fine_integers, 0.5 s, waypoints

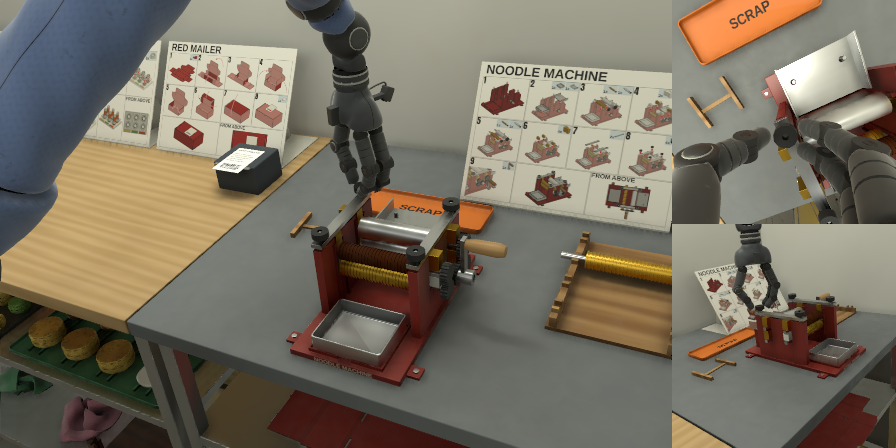R 565 -731 191, 1 0 -100, -88 -48 -1, 31, tips 0 -27 176, 15 26 178, -15 26 178. Base. Camera -506 -666 760, 85 -1 -52, -7 -99 -11
56466,-73074,19119,-26966,16013,-121,3070,0,-2705,17622,1517,2608,17794,-1517,2622,17794,0,0,0

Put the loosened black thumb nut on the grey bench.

56410,-73276,19050,-16780,26464,-54,3289,0,-2805,17622,1517,2708,17794,-1517,2688,17841,-8,-6,-3
